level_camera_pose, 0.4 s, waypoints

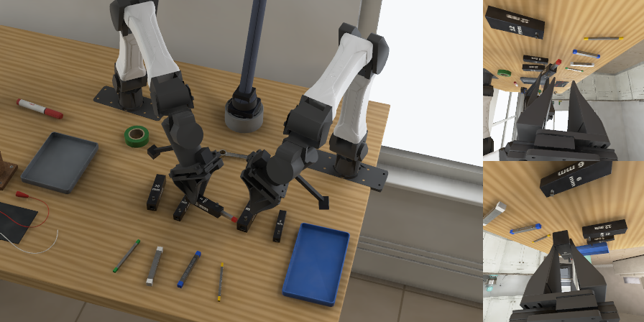R -75 1357 1195, 40 83 -39, 56 12 82, 21. L 60 1301 1121, -66 75 6, -23 -13 -96, 27. Camera 1444, 2 72 69, 100 -2 0
R481839549540583461556512582021 L515825530434575506477487404027

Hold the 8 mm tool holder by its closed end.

R486839552531582452574511567011 L516824530434575506478488403027
